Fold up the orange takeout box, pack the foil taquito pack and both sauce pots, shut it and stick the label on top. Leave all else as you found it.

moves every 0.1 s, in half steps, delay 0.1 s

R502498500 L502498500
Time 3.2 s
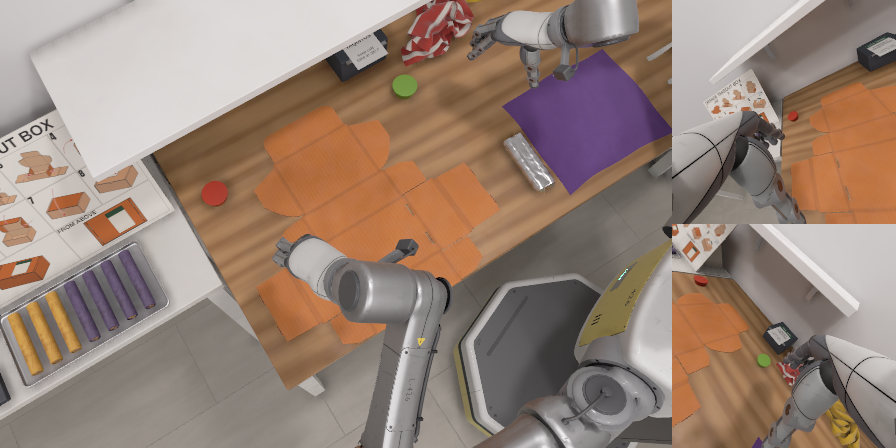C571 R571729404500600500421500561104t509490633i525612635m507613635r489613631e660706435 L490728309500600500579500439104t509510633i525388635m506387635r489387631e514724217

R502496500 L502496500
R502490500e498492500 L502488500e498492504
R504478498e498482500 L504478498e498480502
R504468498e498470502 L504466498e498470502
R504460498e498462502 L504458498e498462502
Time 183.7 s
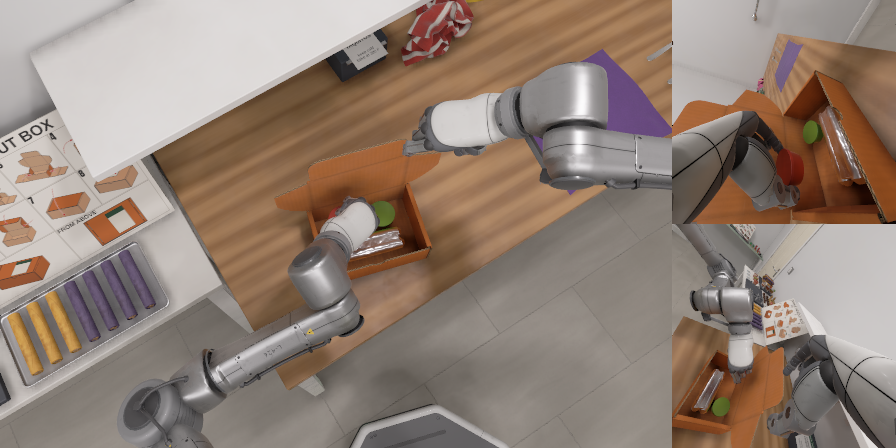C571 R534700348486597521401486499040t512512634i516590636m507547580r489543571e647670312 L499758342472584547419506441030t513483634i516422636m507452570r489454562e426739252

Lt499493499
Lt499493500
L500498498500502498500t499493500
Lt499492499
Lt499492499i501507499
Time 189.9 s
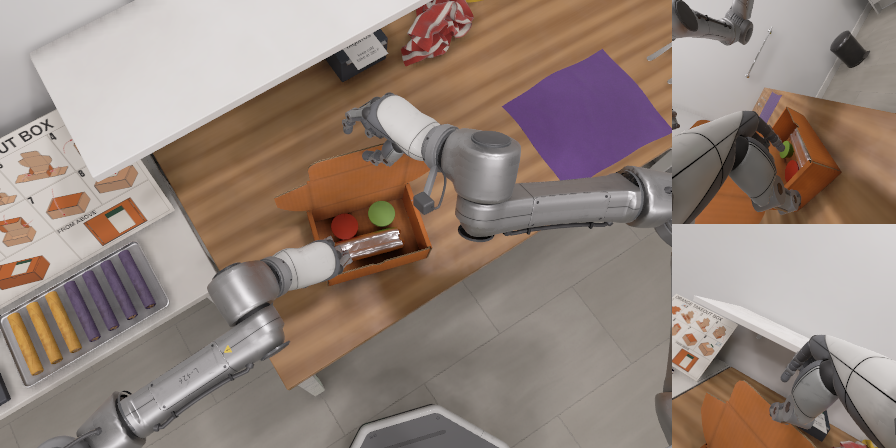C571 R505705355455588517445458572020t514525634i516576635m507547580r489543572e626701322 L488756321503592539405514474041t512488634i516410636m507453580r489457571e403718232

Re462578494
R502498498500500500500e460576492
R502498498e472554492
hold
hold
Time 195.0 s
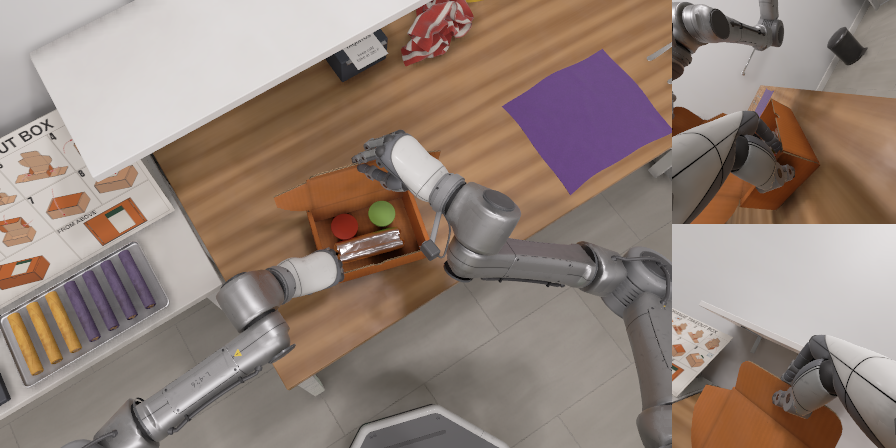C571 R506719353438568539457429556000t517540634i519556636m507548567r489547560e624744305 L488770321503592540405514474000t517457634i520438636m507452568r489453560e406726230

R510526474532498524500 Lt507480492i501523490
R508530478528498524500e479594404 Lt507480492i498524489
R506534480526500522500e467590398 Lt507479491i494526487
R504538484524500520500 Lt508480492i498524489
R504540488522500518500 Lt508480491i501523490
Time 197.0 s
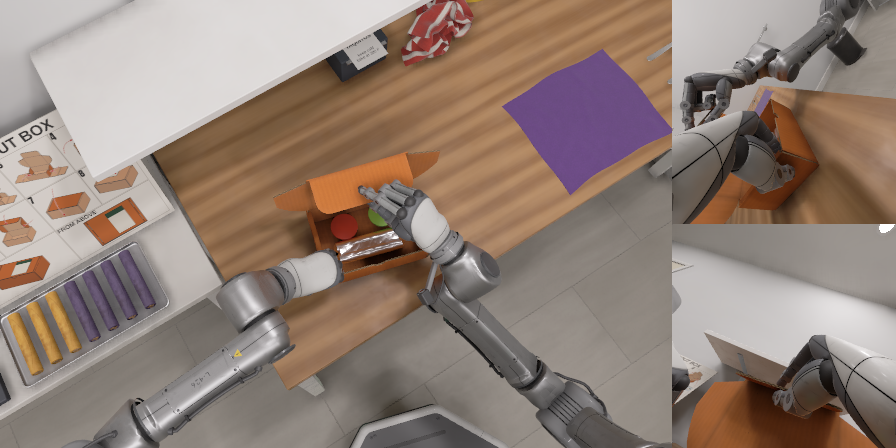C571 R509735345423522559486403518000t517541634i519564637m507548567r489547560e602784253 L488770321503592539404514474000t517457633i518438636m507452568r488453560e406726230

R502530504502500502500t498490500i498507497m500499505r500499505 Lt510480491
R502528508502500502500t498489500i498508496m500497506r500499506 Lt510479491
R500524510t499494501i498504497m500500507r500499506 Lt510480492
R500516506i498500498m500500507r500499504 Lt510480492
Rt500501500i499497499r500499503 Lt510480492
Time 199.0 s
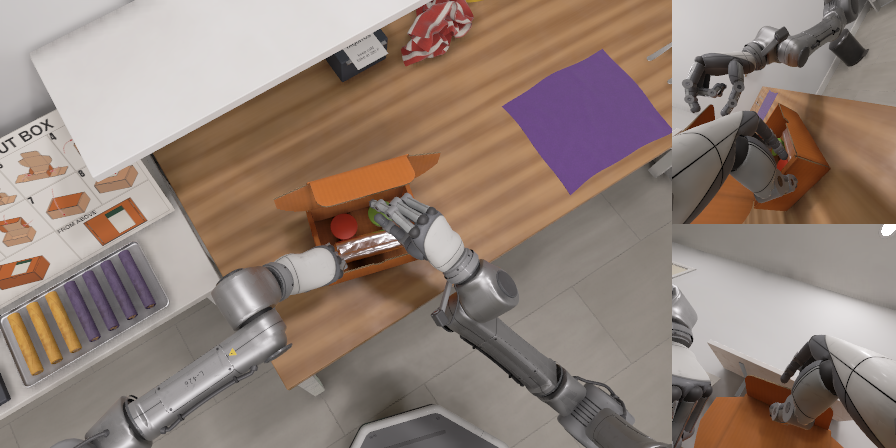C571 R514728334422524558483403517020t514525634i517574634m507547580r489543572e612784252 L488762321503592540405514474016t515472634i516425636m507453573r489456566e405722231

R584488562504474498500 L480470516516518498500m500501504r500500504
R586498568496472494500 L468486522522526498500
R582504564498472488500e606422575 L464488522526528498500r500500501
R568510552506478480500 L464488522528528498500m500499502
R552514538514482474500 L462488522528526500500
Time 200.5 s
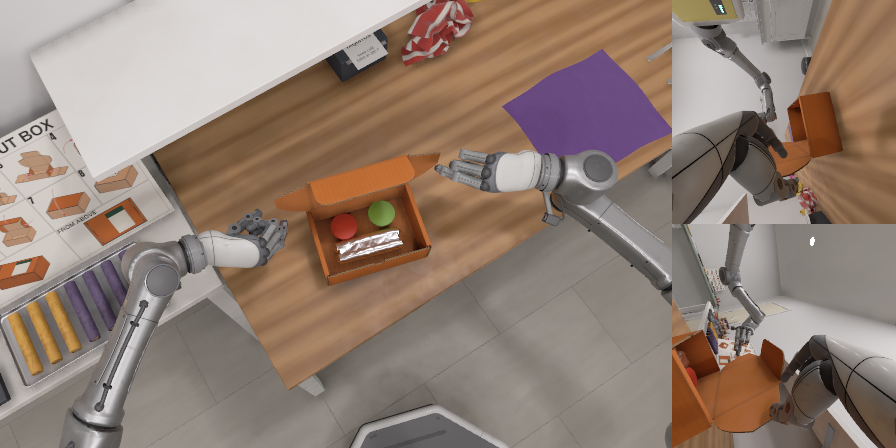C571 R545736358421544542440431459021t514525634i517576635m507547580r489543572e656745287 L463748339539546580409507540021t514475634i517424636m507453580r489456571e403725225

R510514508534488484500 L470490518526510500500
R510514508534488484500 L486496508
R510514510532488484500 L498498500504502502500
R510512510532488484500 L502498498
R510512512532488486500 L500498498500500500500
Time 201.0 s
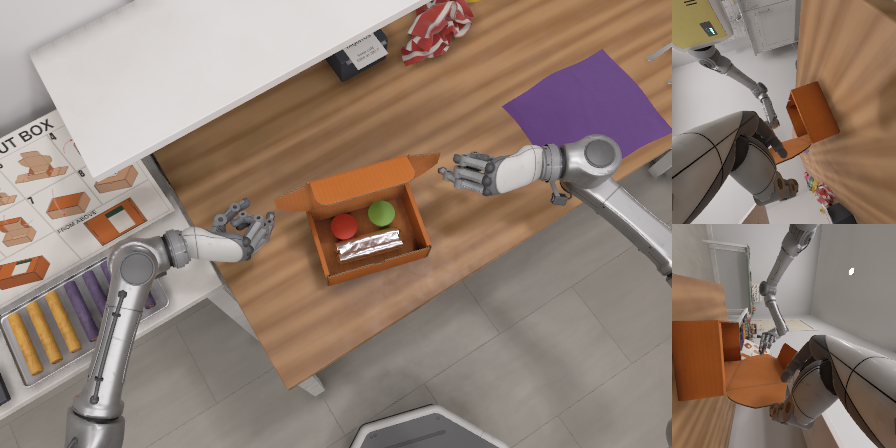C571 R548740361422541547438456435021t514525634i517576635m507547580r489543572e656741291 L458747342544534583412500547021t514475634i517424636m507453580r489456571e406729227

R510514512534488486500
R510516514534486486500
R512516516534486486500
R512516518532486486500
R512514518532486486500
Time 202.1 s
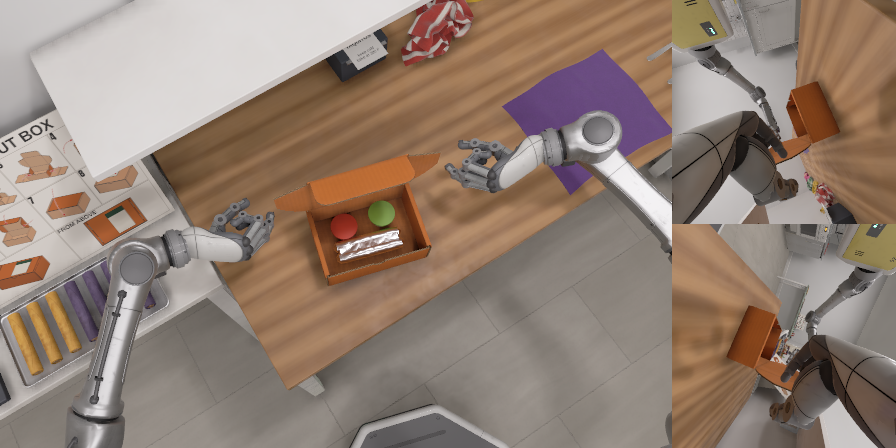C571 R552746367420534549447500415021t514525634i517576635m507547580r489543572e654735297 L458747342544534583412500547021t514475634i517424636m507453580r489456571e406729227

R464498494500498500500 L536498506
R456498490 L542498508500498500500
R458498490 L538498508
R460498488 L538498508e508502520
R466496488 L534498506e508500520
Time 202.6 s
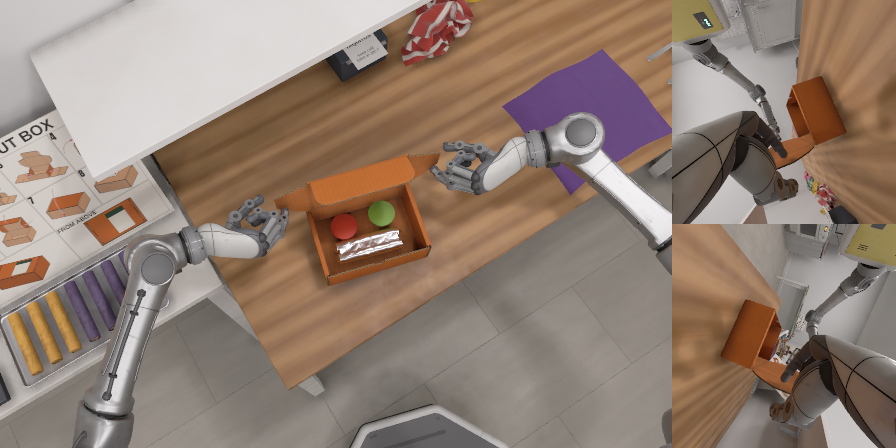C571 R544746366420534549448500414021t514525634i517576635m507547580r489543572e649735300 L466747344543535584411500545021t514475634i517424636m507453580r489456571e407730229

R480496490 L522496504
R492498494
L502498498
hold
Rt501503500 Lt500498500i499503500
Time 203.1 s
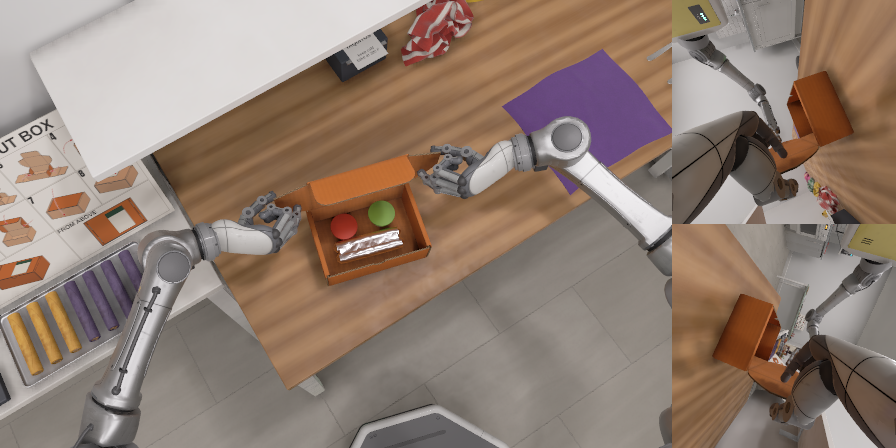C571 R539746365420534549448500414021t514525634i517576635m507547580r489543572e647736301 L470747345543535584411500545021t514475634i517424636m507453580r489456571e408730231

Rt501506500i500497500 Lt501495500i500506500
Li500506500
Rt501505500i500496500 Lt501496500i501507499
Rt501504500i500496500 Lt500496500i500507499
Rt501504500 Li500506500
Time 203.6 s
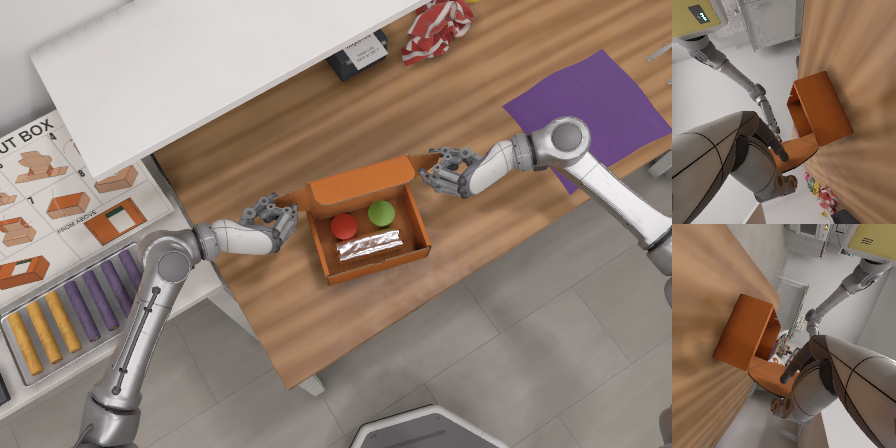C571 R539746365420534549448500414012t515531634i517572635m507547580r489543572e647736301 L470747345543535584411500545012t515470634i517431635m507453580r489456571e408730231

Rt501504500i500496500 Lt501496500
Rt501504500i500496500 Lt501496500i501504500
Rt500499500i500496500 Lt501496500i500501500
Ri500496500 Lt500498500
Ri500496500 Lt500494498i501508497m500500499r500500499
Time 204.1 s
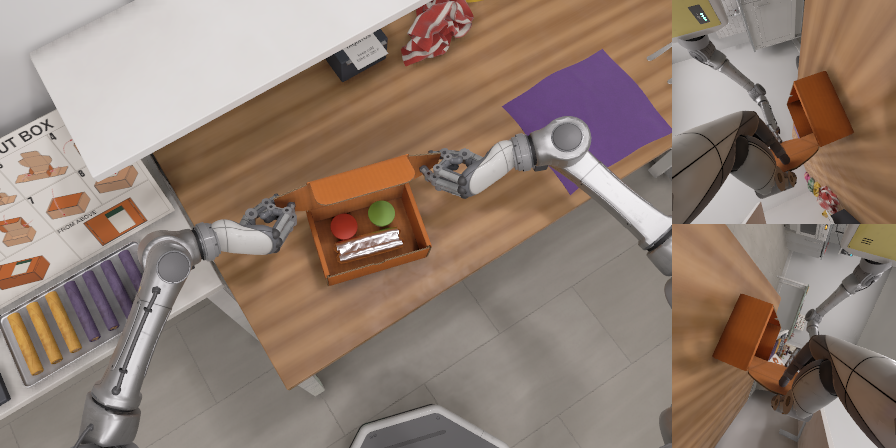C571 R539746365420534549448500414006t516534634i517567635m507547580r489543572e647736301 L470747345543535584411500545005t516465634i517436636m507453580r489456571e408730231

Ri500496500 Lt501487496i503516495m500500497r500500497
Ri500496500 Lt502482493i504520492m500500496
Ri500496500 Lt501483494i503518493r500500497
Ri500495500 Lt501484495i502517493m500500497r500500497
Ri501495500 Lt501486496i502517493m500500497r500500497
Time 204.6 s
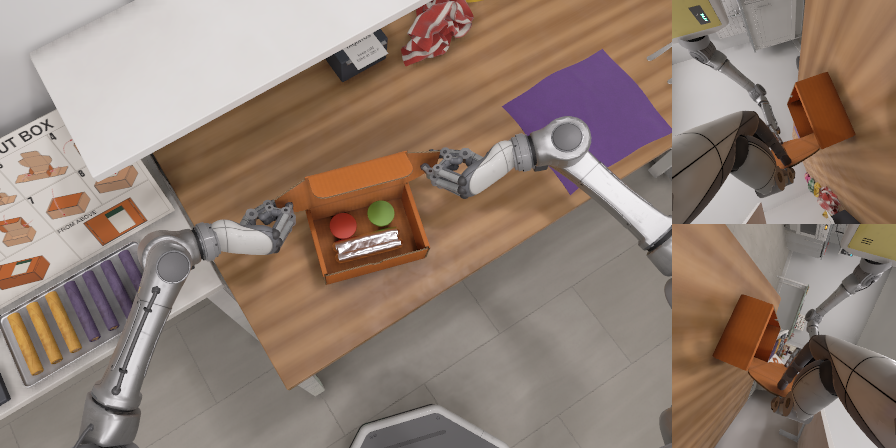C571 R539746365420534549448500414006t516532635i517561636m507547580r489543572e647736301 L471747345543534583411500546000t517460632i518440635m507453576r489456568e408730231

Rt501506499i501496499 Lt501487495m500500497r500500497
Rt502514497i502490496m500500497r500501497 Lt500487495m500500497r500499497
Rt502521493i503484492r500500497 Lt501487495m500500497r500499497
Rt502520493i503482491m500500496r500500497 Lt500487496m500500497r500499497
Rt501517494i503481492m500500497r500500497 Lt500487496m500500497
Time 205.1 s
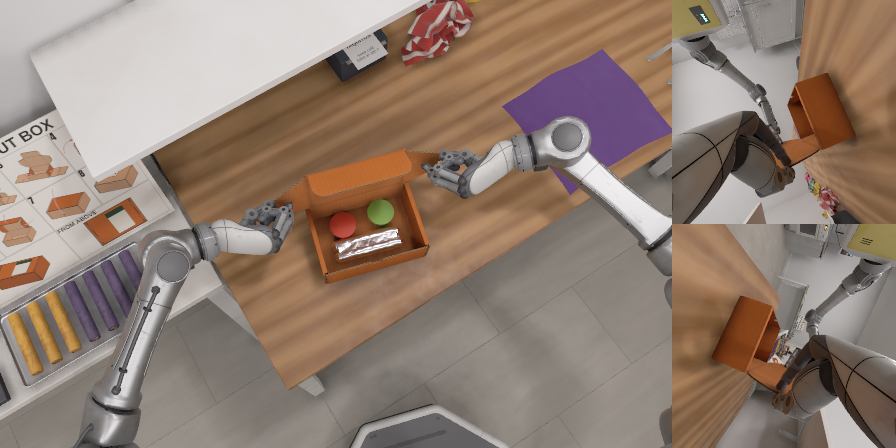C571 R539746365419534548448500414000t517539633i518558635m507547578r489543569e647736301 L470747345543535583411500546000t517459632i518441635m507453571r489455563e408730231

R502500500500500500500t501514496i504480492m500500497r500500497 Lt501486496i503518493m500499497r500499498
Rt501514496m500500497r500500497 Lt501486495
Rt501514495m500500497r500500497 Lt500486495r500498499
Rt501515495m500500497r500501497 Lt501485495
Rt501515495m500500497r500501497 Lt501485495i501518492
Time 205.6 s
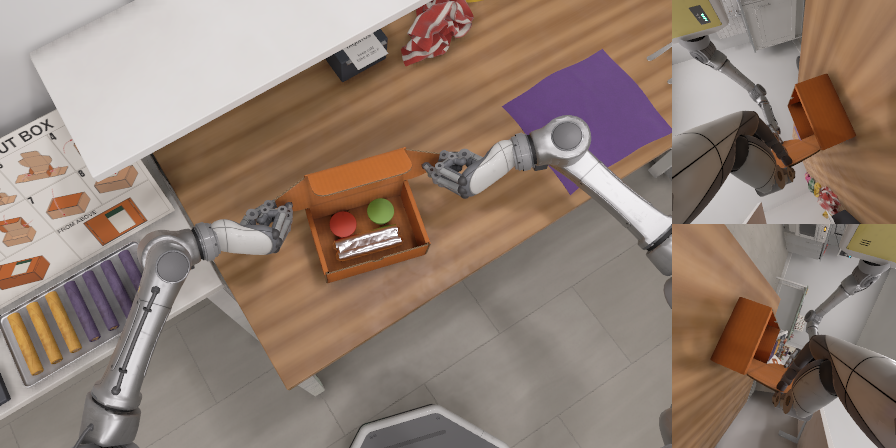C571 R539746365419534548449500414000t517539633i518558635m507548572r489544564e647736301 L470746345543534583411501546000t517459633i520441635m507452568r489453560e408730231

Rt501514495m500500497 Lt501485495
Rt500514495m500500497r500501498 Lt501486495
R502500498t500514495m500501497 Lt501485494
R502500492502506502500t500514495r500501499 L504500492502494500500t501485494
R502500484504512504500t500514495r500502499 L506500486506488498500t501485495
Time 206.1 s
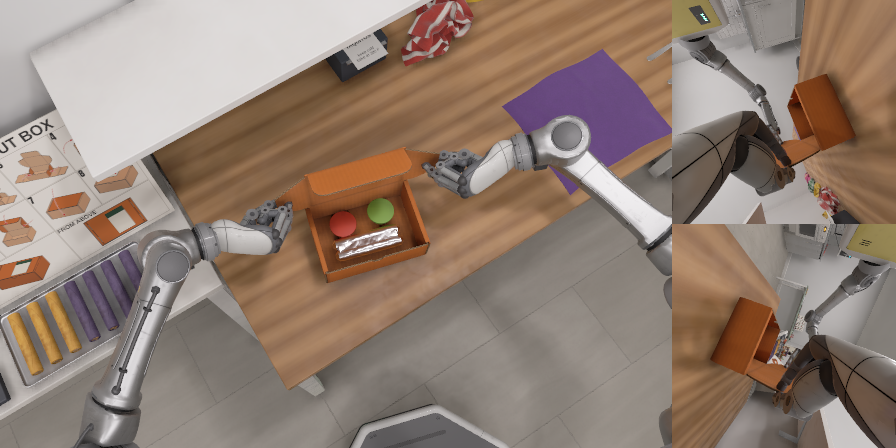C571 R539746364419534548449500414000t517539633i518558635m507548568r489545561e647736301 L470747345543534583411500546000t517459633i518441635m507452568r489453560e408730231

R502502476504518506500t500515495 L510500478508482498500t501485495
R502502472506520508500t500515495 L514502476508480498500t501485495
R500502468506522508500t500515495 L520502474510478496500t501485495
R496502464508524508500t500515495 L524504472510476496500t501485494e484494460
R492502462508526508500t500516495 L528504472512474498500t501485495e482482466
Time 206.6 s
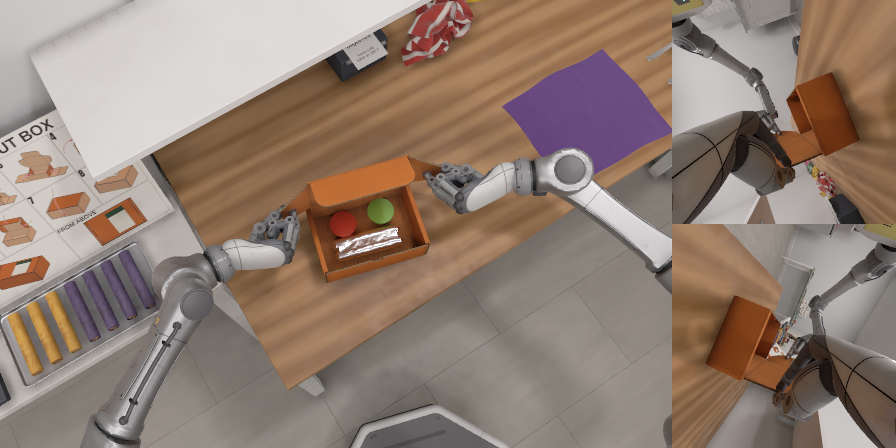C571 R539747359426528561436500423000t517539633i518556635m507549568r489547560e653741293 L473747340530528591405500531000t517459633i518443634m507452568r489453560e405731222

R488504460508526510500t500516495 L530506474512474498500t501484494e490494472
R482504464508524508500t500516494 L536504476512478496500t501485494e514544474
R480504468508522508500t500517494 L540504480512480496500t501484494e548606470
R476504470508522506500t500517494i503485493 L540504486512478498500t501484495e584648468
R472506472510524506500t500516494 L538504492514474498500t501485495
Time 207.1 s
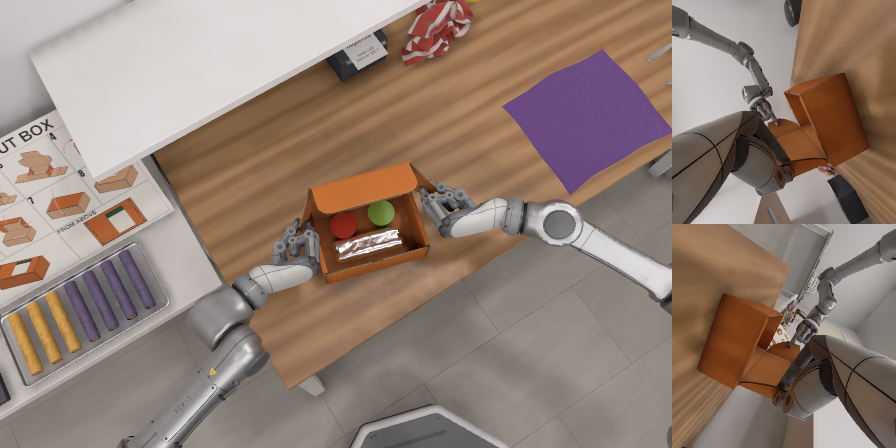C571 R536748351440519578421500439000t517540633i518554634m507549568r489547560e658745286 L481748335512519597401500512000t517458633i518444634m507452568r489453560e406738214

R468506472510522506500t500516494 L536506494514472498500t501486495
R470508472510520508500t500516495e498406570 L534510496512474500500t501486495
R478510478508518506500t500515495e486410570 L530512496510478500500t501487495
R488516480504512502500t500515495e484456538 L522516492506484500500t501487495i503516493
R494520480502506500500t500515495i503483492 L514518488t501487495
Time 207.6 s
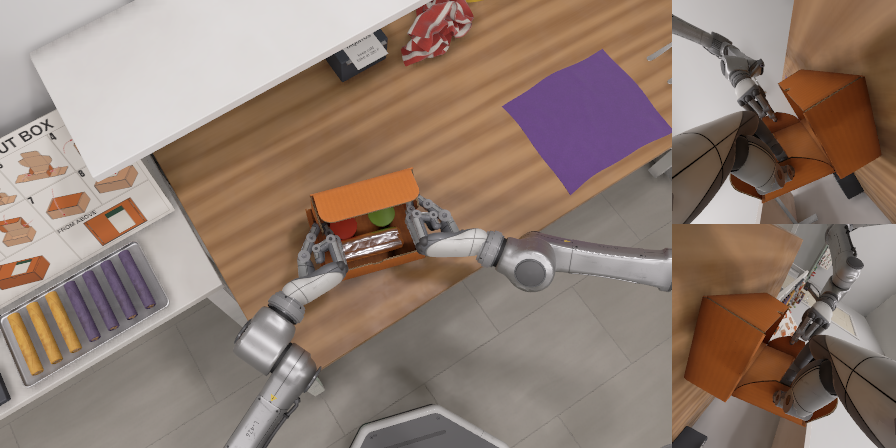C571 R530749346455509589411499455000t517541633i518554634m507549568r489547560e658729297 L488750334492510599400501492000t517457633i518443634m507452568r489453560e435770207

R498522480t499514495 L510520484t500488495
R502522482t500514495 L506524484t501488496i501518492
R506522486498498498500t500515495 L500524486t501488496
R508524488496496498500t500515495 L496524486498504502500t501488496
R508524490496494498500t500515495 L494524488496506502500t501488495
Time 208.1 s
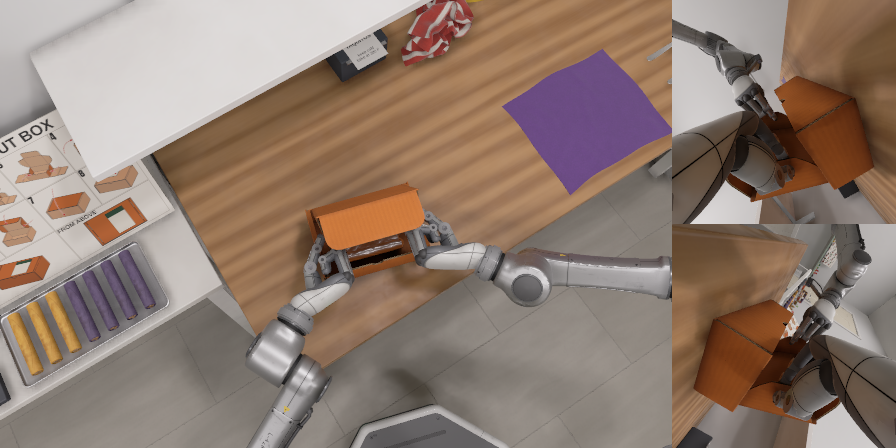C571 R531754342456508589410500456000t517541633i520554635m507549568r489547560e658730297 L490755330490509599401501490000t517457633i519443635m507452568r489453560e441775201

R508520494496492498500t500515495 L494520490496506500500t501487495i502517492
R506514496t500515494 L496512494t501487495
Rt500515494
Rt500515494
Rt501515494i501484492
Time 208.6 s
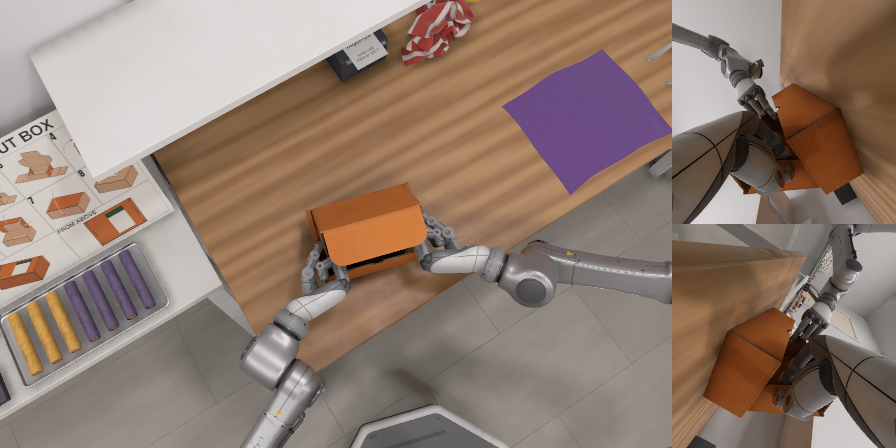C571 R532758341453510588412500453000t517540633i520554634m507549567r489547560e660733293 L489758329493510599400500493000t517457633i523444635m507452568r489453560e436772199

Rt500511497i500488495
R498498500t500503499i500497499
R498496500t500499500i501500500 L500500500
Ri502501500
Ri501501500
Rt500500499i500501500 Lt504486495i499517492
Rt500498500i500503500 Lt504486495
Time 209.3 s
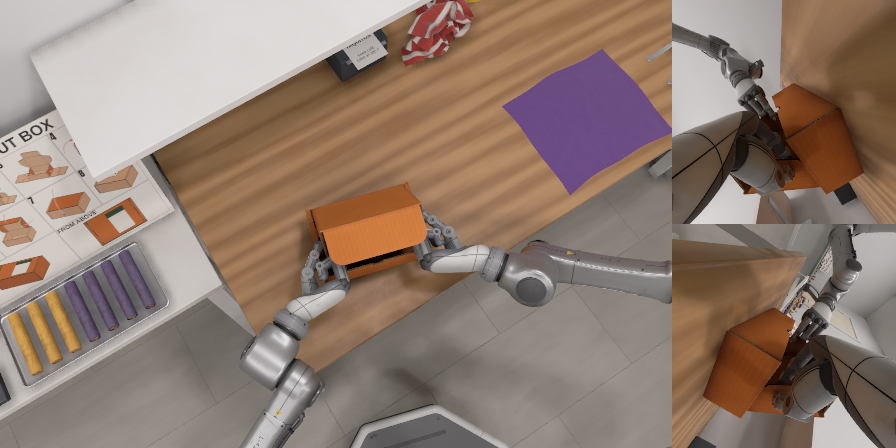C571 R532758341453511587412500452000t517538633i520556635m507549567r489547560e660733293 L489758329493510599400500493000t517457633i522444635m507452568r489453560e436772199

Rt499492500i499511500m500499504r500498504 Lt505486495i501516493
R500498494t498487501i498515501m500499506r500499505 Lt505486495i503515494
R508498484t498486501i497517501m500499506r500499506 Lt505486495
R516498472t498488501i497514501m500500508r500499506 Lt505486495i501516493
R526496458t498490500i498513500m500500506e526488484 Lt505486495
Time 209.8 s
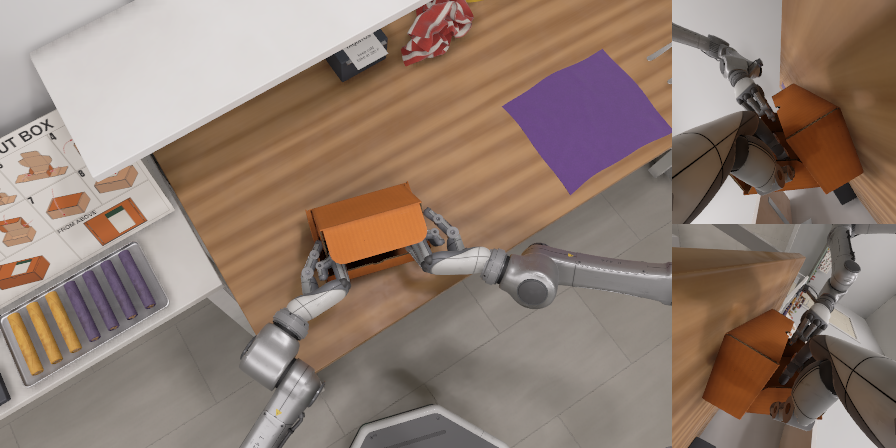C571 R533758339453511587412500452020t514524634i518573636m507547574r489546566e661733293 L489758329493510599400500493000t517458633i519444635m507452568r489453560e436772199

R534494450t498490500i499512500m500500505r500498504e532482480 Lt505486495
R540492448 Lt505486495i503515493
R538490454498498500500t500497500 Lt505486495
R516486466486494504500t500501500r500500501 Lt505486495
R490480480474488508500 Lt505486495i500516492
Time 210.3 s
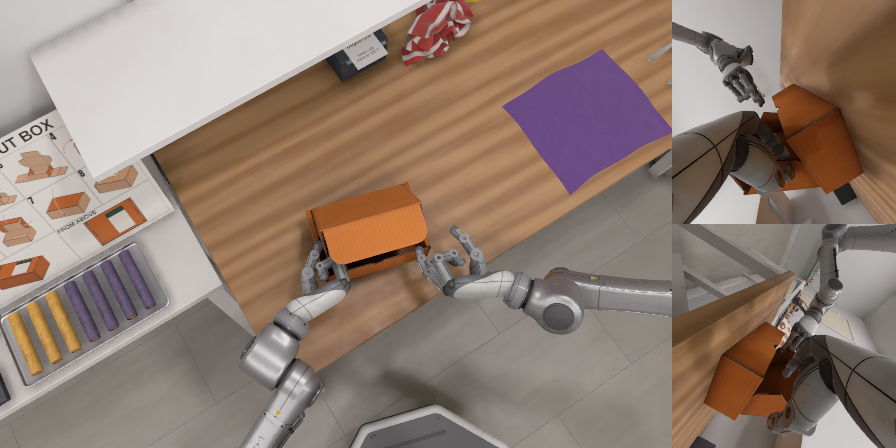C571 R542756328452512587412499452038t512513634i516587636m507547580r489543571e669729287 L489758329493510599400500493000t517458633i522444635m507452568r489453560e436772199

R476478488466486508500e494486516 Lt505486495
R474478488462484506500e490472528 Lt506486495
R472474484462486504500e484444546 Lt505486494
R474474486462488502500e476414562 Lt506486495
R474472484462490502500e472400566 Lt506485495
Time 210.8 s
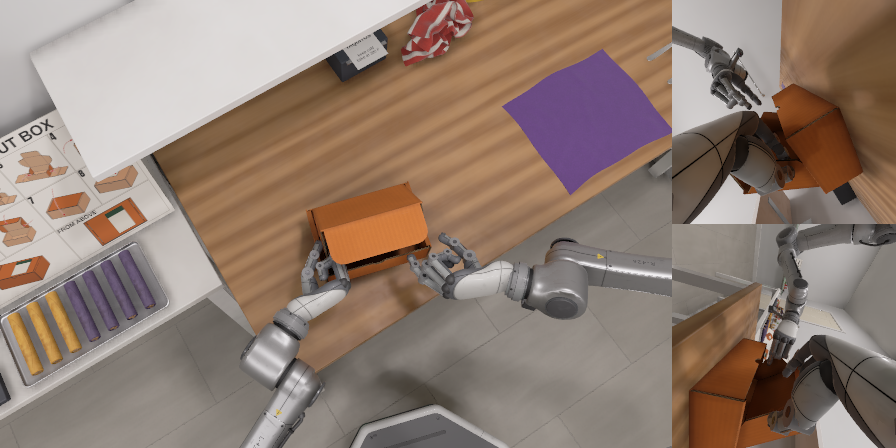C571 R536752324441534573419478446036t513514634i516587636m507547580r489543571e669722291 L489758329493510599400500493000t517458633i521444635m507452568r489453560e436772199

R474472482460492500500e470406558 Lt506485495
R474470482460494498500e468414550 Lt506485495
R474472482460496498500e468426542 Lt506486494
R476474482460498498500e470438534 Lt507486494
R478474484460502498500e470450528 Lt507486494
